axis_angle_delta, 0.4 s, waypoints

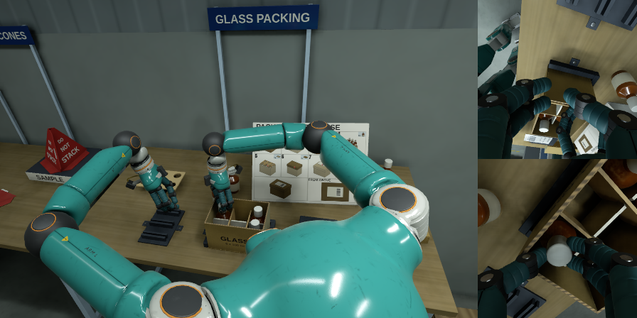R 482 -15 966, -1 1 -100, -100 -7 1, 18, tips 0 -18 145, 12 18 146, -12 16 147. L 491 137 1037, -16 -32 -93, 90 -44 -1, 13, tips 0 15 145, 12 -14 147, -12 -14 147. Base. Camera -255 240 1681, 75 -34 -57, -45 -89 -6

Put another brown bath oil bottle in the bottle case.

right position: 0.0 -0.1 -0.2; rotation: -0.85 -0.40 -0.33 0.1; gripper: 2.4; thumb: 0.0 -0.3 0.0; index: 0.0 0.3 0.0; middle: 0.0 0.3 0.0
left position: 0.0 0.0 0.0; gripper: 1.3; thumb: 0.0 0.0 0.0; index: 0.0 0.0 0.0; middle: 0.0 0.0 0.0
base: 0.0 0.0 0.0
